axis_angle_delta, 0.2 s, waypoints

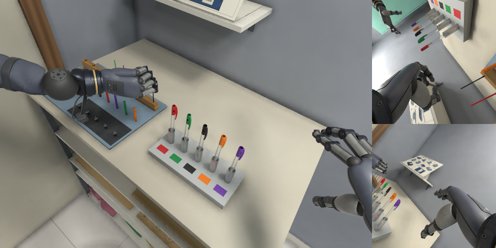R 537 -258 240, 54 49 -68, 50 46 73, 96, tips 15 -12 123, 21 106 124, 4 106 125, -13 107 122, -28 104 102. L 583 201 178, 98 15 -16, -15 99 0, 6, tips 18 -32 107, 18 -62 108, 6 -43 74, -9 -40 66, -22 -39 59. Base. Camera 214 -182 553, 58 38 -72, 61 -79 8

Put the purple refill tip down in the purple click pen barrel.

right position: 0.0 0.0 0.0; thumb: 0.0 0.0 0.0; index: 0.0 0.0 0.0; ring: 0.0 0.0 0.0; little: 0.0 0.0 0.0
left position: 1.5 4.9 -1.3; rotation: -0.05 0.12 0.99 4.1; gripper: 0.6; thumb: 0.0 0.0 0.0; index: 0.0 0.0 0.0; middle: 0.0 -0.1 0.0; ring: 0.0 0.0 0.0; little: 0.0 0.0 -0.1
base: 0.0 0.0 0.0
